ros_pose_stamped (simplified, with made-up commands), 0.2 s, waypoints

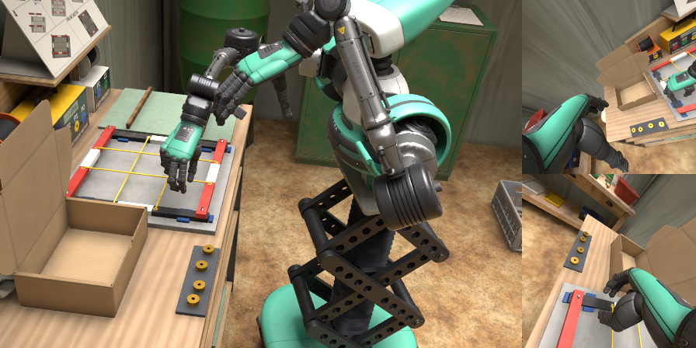R 510 92 966, 1 0 -100, 55 84 0, 31, tips 15 24 124, 24 70 125, 7 70 125, -10 41 65, -22 39 59. L 413 323 1268, 0 0 -100, -100 0 0, 96, tips 15 12 123, 21 -106 124, 4 -106 125, -13 -107 122, -28 -104 102. Base. Camera 589 1151 1701, -20 -81 -55, -98 18 9
right_pose: {position: {x: 0.5104, y: 0.0916, z: 0.9659}, orientation: {x: 0.286, y: 0.958, z: -0.001, w: 0.003}}
right_gripper: {position: 0.0312}
right_thumb: {thumb_x: 0.0152, thumb_y: 0.0237, thumb_z: 0.1244}
right_index: {index_x: 0.0237, index_y: 0.0698, index_z: 0.1253}
right_middle: {middle_x: 0.0068, middle_y: 0.0699, middle_z: 0.1250}
right_ring: {ring_x: -0.0097, ring_y: 0.0407, ring_z: 0.0654}
right_little: {little_x: -0.0218, little_y: 0.0390, little_z: 0.0592}
left_pose: {position: {x: 0.4129, y: 0.3234, z: 1.2676}, orientation: {x: 0.707, y: -0.707, z: 0.001, w: 0.001}}
left_gripper: {position: 0.0960}
left_thumb: {thumb_x: 0.0150, thumb_y: 0.0120, thumb_z: 0.1231}
left_index: {index_x: 0.0211, index_y: -0.1057, index_z: 0.1242}
left_middle: {middle_x: 0.0040, middle_y: -0.1062, middle_z: 0.1253}
left_ring: {ring_x: -0.0126, ring_y: -0.1069, ring_z: 0.1215}
left_little: {little_x: -0.0281, little_y: -0.1044, little_z: 0.1022}
base: {forward: 0.0000, left: 0.0000, turn_left: 0.000}

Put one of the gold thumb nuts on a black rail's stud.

right_pose: {position: {x: 0.4832, y: 0.1804, z: 0.9571}, orientation: {x: 0.382, y: 0.924, z: 0.001, w: 0.001}}
right_gripper: {position: 0.0305}
right_thumb: {thumb_x: 0.0153, thumb_y: 0.0238, thumb_z: 0.1244}
right_index: {index_x: 0.0237, index_y: 0.0706, index_z: 0.1256}
right_middle: {middle_x: 0.0068, middle_y: 0.0700, middle_z: 0.1250}
right_ring: {ring_x: -0.0098, ring_y: 0.0408, ring_z: 0.0639}
right_little: {little_x: -0.0216, little_y: 0.0389, little_z: 0.0592}
left_pose: {position: {x: 0.4125, y: 0.3234, z: 1.2683}, orientation: {x: 0.707, y: -0.707, z: -0.001, w: 0.000}}
base: {forward: 0.0003, left: -0.0003, turn_left: 0.001}
